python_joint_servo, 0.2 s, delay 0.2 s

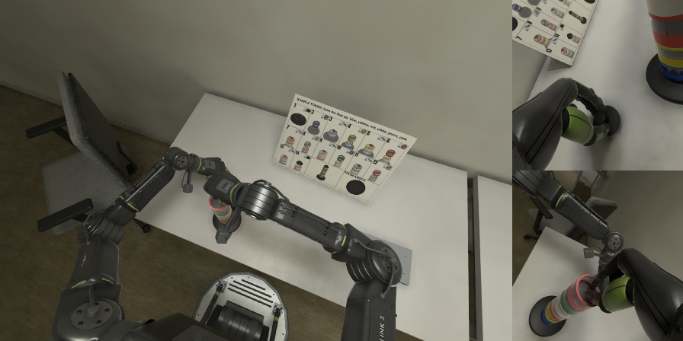R joints 72 8 -71 103 62 -64 17, 390 172 239, 4 17 -98, 27 95 17, 0, tips 16 35 124, 17 55 125, 6 45 63, -10 43 56, -22 42 51. L joints 34 44 -35 83 77 -64 -44, 512 259 34, 0 0 -100, -54 84 0, 19, tips 15 -28 124, 24 -61 126, 6 -62 126, -10 -40 66, -21 -39 59. Torso joints 459. Base. Camera 224 -10 877, 41 15 -90, 35 -94 0
right.servo_j([1.251, 0.137, -1.244, 1.797, 1.090, -1.109, 0.289])
right.gripper.move(0.000)
right.move_thumb(0.016, 0.035, 0.124)
right.move_index(0.017, 0.055, 0.125)
right.move_middle(0.006, 0.045, 0.063)
right.move_ring(-0.010, 0.043, 0.056)
right.move_little(-0.022, 0.042, 0.051)
left.servo_j([0.585, 0.775, -0.613, 1.449, 1.348, -1.118, -0.767])
left.gripper.move(0.019)
left.move_thumb(0.015, -0.028, 0.124)
left.move_index(0.024, -0.061, 0.126)
left.move_middle(0.006, -0.062, 0.126)
left.move_ring(-0.010, -0.040, 0.066)
left.move_little(-0.021, -0.039, 0.059)
torso.move(0.459)
base.move(0.000, 0.000, 0.000)

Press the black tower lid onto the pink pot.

right.servo_j([1.329, 0.225, -1.161, 1.848, 1.211, -1.211, 0.288])
right.gripper.move(0.041)
right.move_thumb(0.015, 0.007, 0.124)
right.move_index(0.015, 0.086, 0.125)
right.move_middle(0.006, 0.043, 0.071)
right.move_ring(-0.010, 0.041, 0.063)
right.move_little(-0.021, 0.040, 0.057)
left.servo_j([0.736, 0.814, -0.622, 1.575, 1.430, -1.299, -0.702])
left.gripper.move(0.000)
left.move_thumb(0.020, -0.067, 0.106)
left.move_index(0.021, -0.042, 0.117)
left.move_middle(0.005, -0.043, 0.116)
left.move_ring(-0.010, -0.040, 0.061)
left.move_little(-0.020, -0.039, 0.055)
